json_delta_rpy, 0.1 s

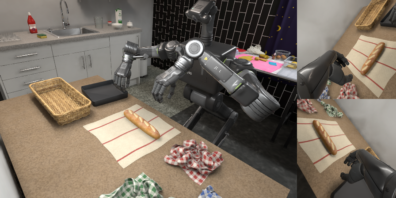R 444 -221 117, 0 0 -100, 90 45 0, 31, tips 15 24 125, 21 70 125, 4 70 125, -13 71 121, -28 73 109. L 489 117 218, 0 0 -100, -91 42 0, 33, tips 15 -21 124, 21 -69 125, 4 -71 125, -12 -71 122, -27 -73 109. Base. Camera 1006 583 603, -59 -64 -50, -75 66 4

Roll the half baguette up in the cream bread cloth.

{"right": {"position": {"x": -3.1, "y": 6.0, "z": -3.6}, "rotation": {"roll": 0.0, "pitch": 0.0, "yaw": 2.0}}, "left": {"position": {"x": -7.8, "y": 2.1, "z": -13.9}, "rotation": {"roll": 0.2, "pitch": 0.1, "yaw": -2.3}, "grip": 0.30, "thumb": {"thumb_x": 0.0, "thumb_y": -3.9, "thumb_z": -0.2}, "index": {"index_x": 0.0, "index_y": 1.6, "index_z": -0.3}}}
